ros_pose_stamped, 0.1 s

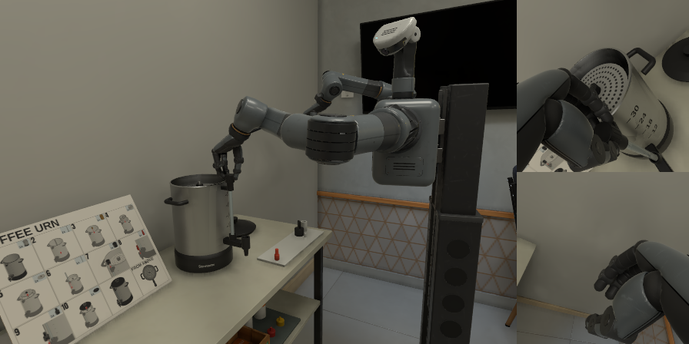R 399 -337 398, 1 -1 -100, 87 -50 1, 30, tips 16 23 124, 26 70 125, 6 70 125, -13 40 66. L 551 203 318, -1 2 -100, -95 30 1, 22, tips 16 -25 123, 25 -62 125, 6 -63 124, -13 -42 57. Base. Camera 117 1163 539, 33 -92 -20, -94 -33 -3
right_pose: {position: {x: 0.3995, y: -0.3372, z: 0.3979}, orientation: {x: 0.865, y: 0.501, z: 0.002, w: 0.004}}
right_gripper: {position: 0.0305}
right_thumb: {thumb_x: 0.0164, thumb_y: 0.0232, thumb_z: 0.1238}
right_index: {index_x: 0.0257, index_y: 0.0703, index_z: 0.1246}
right_middle: {middle_x: 0.0056, middle_y: 0.0700, middle_z: 0.1245}
right_ring: {ring_x: -0.0131, ring_y: 0.0403, ring_z: 0.0664}
left_pose: {position: {x: 0.5509, y: 0.2034, z: 0.3184}, orientation: {x: -0.592, y: 0.806, z: 0.009, w: 0.002}}
left_gripper: {position: 0.0217}
left_thumb: {thumb_x: 0.0161, thumb_y: -0.0245, thumb_z: 0.1233}
left_index: {index_x: 0.0249, index_y: -0.0623, index_z: 0.1247}
left_middle: {middle_x: 0.0056, middle_y: -0.0631, middle_z: 0.1238}
left_ring: {ring_x: -0.0135, ring_y: -0.0422, ring_z: 0.0569}
base: {forward: 0.0000, left: 0.0000, turn_left: 0.000}

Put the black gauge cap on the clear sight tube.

right_pose: {position: {x: 0.4002, y: -0.3381, z: 0.3975}, orientation: {x: 0.865, y: 0.501, z: 0.001, w: 0.004}}
right_gripper: {position: 0.0307}
right_thumb: {thumb_x: 0.0166, thumb_y: 0.0227, thumb_z: 0.1234}
right_index: {index_x: 0.0258, index_y: 0.0704, index_z: 0.1246}
right_middle: {middle_x: 0.0056, middle_y: 0.0694, middle_z: 0.1245}
right_ring: {ring_x: -0.0133, ring_y: 0.0403, ring_z: 0.0658}
left_pose: {position: {x: 0.5508, y: 0.2008, z: 0.3172}, orientation: {x: -0.404, y: 0.915, z: 0.006, w: 0.002}}
left_gripper: {position: 0.0066}
left_thumb: {thumb_x: 0.0177, thumb_y: -0.0330, thumb_z: 0.1224}
left_index: {index_x: 0.0249, index_y: -0.0590, index_z: 0.1239}
left_middle: {middle_x: 0.0056, middle_y: -0.0589, middle_z: 0.1224}
left_ring: {ring_x: -0.0135, ring_y: -0.0422, ring_z: 0.0574}
base: {forward: -0.0001, left: 0.0000, turn_left: 0.000}
